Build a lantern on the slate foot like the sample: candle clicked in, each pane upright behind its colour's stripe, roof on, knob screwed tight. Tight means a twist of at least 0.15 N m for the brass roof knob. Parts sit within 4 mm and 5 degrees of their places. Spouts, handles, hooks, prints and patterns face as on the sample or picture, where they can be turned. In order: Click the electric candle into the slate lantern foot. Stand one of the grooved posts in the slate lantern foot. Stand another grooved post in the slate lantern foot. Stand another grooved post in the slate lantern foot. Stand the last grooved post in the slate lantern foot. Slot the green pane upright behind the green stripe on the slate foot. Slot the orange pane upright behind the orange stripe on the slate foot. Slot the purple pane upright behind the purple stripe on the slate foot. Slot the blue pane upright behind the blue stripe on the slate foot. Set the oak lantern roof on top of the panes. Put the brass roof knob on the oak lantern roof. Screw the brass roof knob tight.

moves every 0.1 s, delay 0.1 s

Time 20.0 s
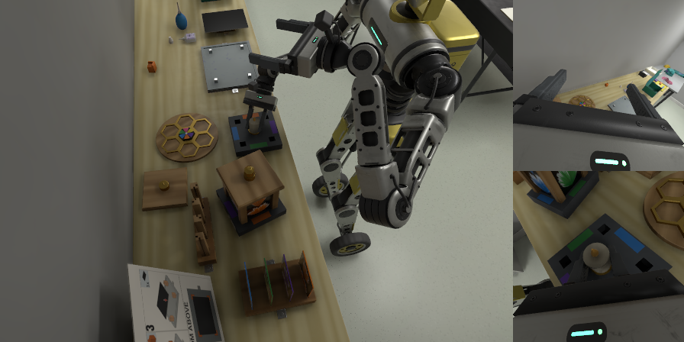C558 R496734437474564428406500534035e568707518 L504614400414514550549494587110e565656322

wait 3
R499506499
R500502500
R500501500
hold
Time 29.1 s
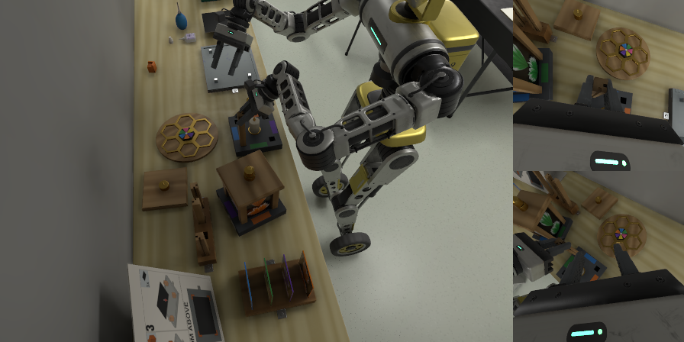C558 R472683455464571439414499551054e538690521 L484707424433573485478500598020e535661362

L500507500
L500505500
hold
hold
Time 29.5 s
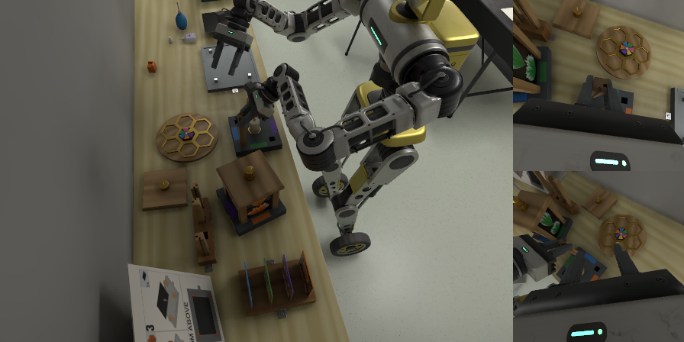C558 R472683455464571439414499551054e538690521 L484709424433573485479501598020e535661362

L500506500
L500509500
L499512500
L499513499
L499512499
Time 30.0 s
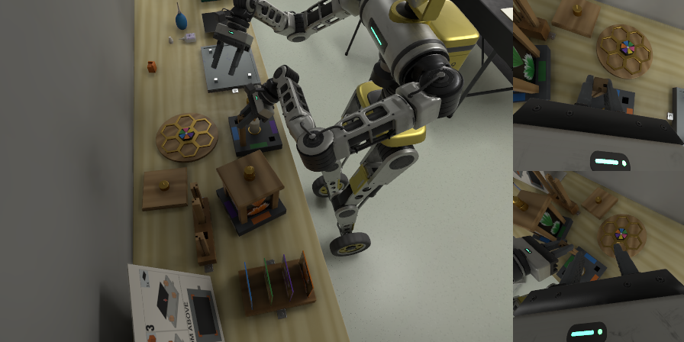C558 R472683455464571439414499551054e538690521 L484711424433573485479501598020e535663362

L498511499
L498509499
hold
hold
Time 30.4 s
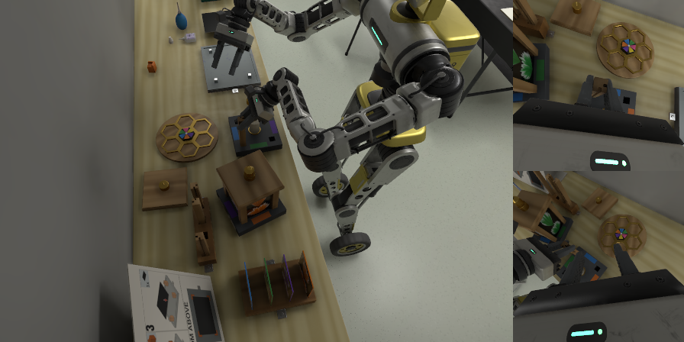C558 R472683455463571439414499551054e538690521 L484713424433573485479501598020e536663363

hold
L499506499
L499504499
L499503499
hold
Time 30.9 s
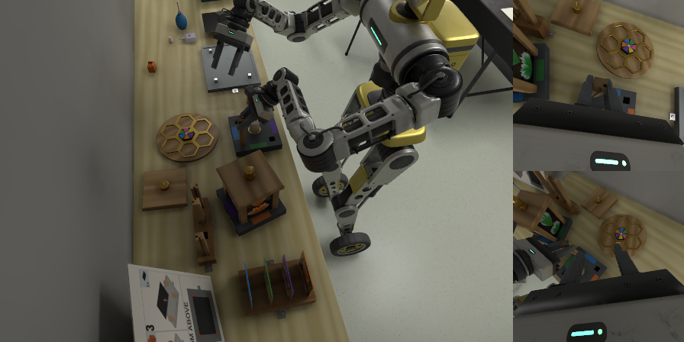C558 R472683455464571439414499551054e538690521 L484713424433573485479501598020e535663362

hold
L500503499500500500516
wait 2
L499500500
hold
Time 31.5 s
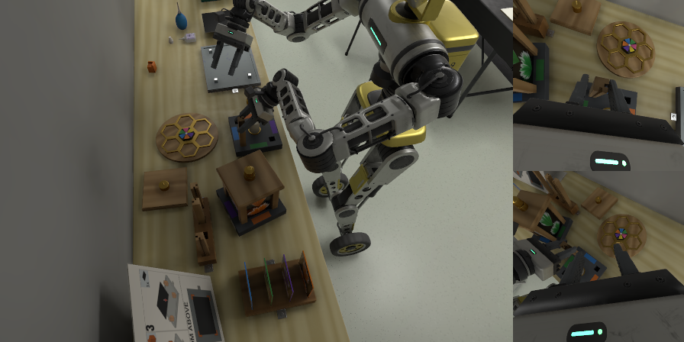C558 R472683455464571439414499551054e538690521 L484713424433573485479501598036e536664362

hold
L500495500
L500488500
L500476499
L500463498
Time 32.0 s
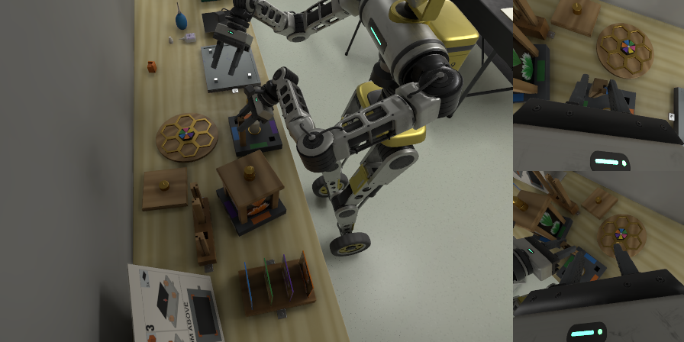C558 R472683455464571439414500551054e538690521 L484710424433573485479500598036e535661362

L498459489e497476488
L495466475500500501500
L492475462
L490483453500500501500
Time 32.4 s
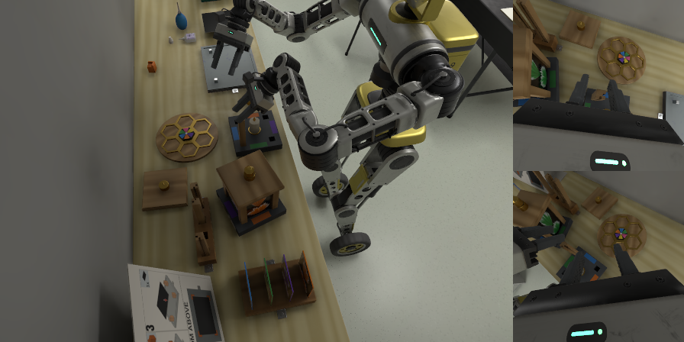C558 R472683455464571439414500551054e538690521 L482694417432572485479500598036e536653352

L490488448499501502500
L490491447
L490493446500500502500
L489495446500500502500e530492467
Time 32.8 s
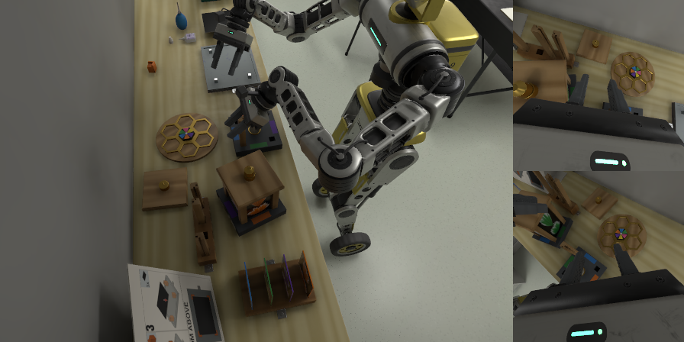C558 R472683455464571439414500551054e538690521 L477689394431571485480500598036e547649335

L489498446499500502500e530493471
L489499446499500502500e530496475
Re501502497 L490501446500501502500e530497478
L490502446500501502500e528496481
